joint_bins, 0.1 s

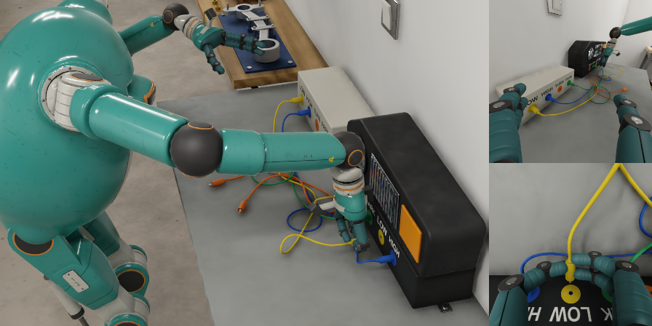R joints 94 77 -87 79 98 -66 -77, 576 -400 34, 12 1 -99, -16 99 -1, 4, tips 0 -12 129, 12 9 130, -12 11 131. L joints 5 45 18 140 -97 48 -113, 411 195 177, 64 -74 -22, -76 -65 -2, 126, tips 0 75 145, 12 -74 147, -12 -74 147. Torso joints 438. Base. Camera 249 -1658 1097, 7 83 -55, 99 -11 -4

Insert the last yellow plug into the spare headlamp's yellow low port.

129 124 128 123 128 126 126 0 128 128 128 128 128 128 128 128 128 128 128 128 128 128 128 128 255 128 128 128 128 128 128 128 128 128 128 128 128 128
